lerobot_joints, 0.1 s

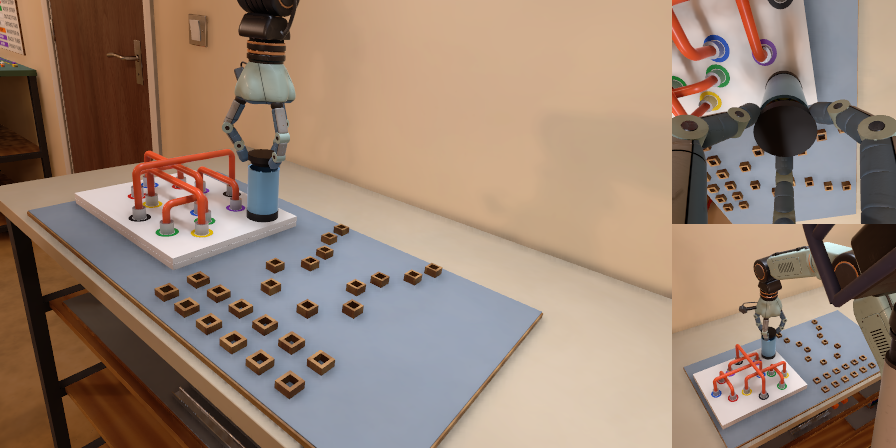R joints -7 30 78 -2 62 51, 556 70 143, 1 0 -100, 73 -68 1, 49, tips 0 -32 146, 29 17 146, -29 17 146. Torso joints 256. Base. Camera 51 -501 362, 72 57 -40, 65 -75 9
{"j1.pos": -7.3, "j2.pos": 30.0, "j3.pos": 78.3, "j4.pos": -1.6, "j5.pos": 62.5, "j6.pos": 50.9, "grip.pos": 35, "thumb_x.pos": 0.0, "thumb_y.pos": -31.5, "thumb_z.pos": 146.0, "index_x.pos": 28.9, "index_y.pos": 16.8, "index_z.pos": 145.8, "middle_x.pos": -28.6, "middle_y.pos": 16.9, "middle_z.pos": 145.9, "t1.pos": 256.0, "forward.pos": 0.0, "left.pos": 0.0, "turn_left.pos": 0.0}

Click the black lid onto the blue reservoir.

{"j1.pos": -7.3, "j2.pos": 30.5, "j3.pos": 79.2, "j4.pos": -1.6, "j5.pos": 61.1, "j6.pos": 51.0, "grip.pos": 24, "thumb_x.pos": 0.0, "thumb_y.pos": -13.9, "thumb_z.pos": 139.8, "index_x.pos": 4.9, "index_y.pos": 2.9, "index_z.pos": 134.8, "middle_x.pos": -4.6, "middle_y.pos": 3.9, "middle_z.pos": 134.9, "t1.pos": 256.0, "forward.pos": 0.0, "left.pos": -0.1, "turn_left.pos": 0.0}
